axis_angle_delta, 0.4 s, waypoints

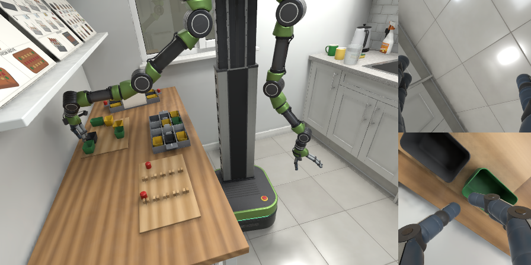R 134 -920 949, 0 1 -100, 59 81 1, 22, tips 0 -14 145, 12 13 147, -12 37 147. L 196 382 551, 29 41 -87, -50 -71 -50, 126, tips 0 75 145, 12 -74 147, -12 -74 147. Base. Camera 1204 -315 1539, -85 3 -53, 10 99 -10

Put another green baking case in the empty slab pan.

right position: 0.3 0.0 -3.4; rotation: -0.48 0.01 -0.88 0.6; gripper: 2.2; thumb: 0.0 0.0 0.0; index: 0.0 -0.1 -0.1; middle: 0.0 0.0 0.0
left position: 0.0 0.0 0.0
base: 0.0 0.0 0.0
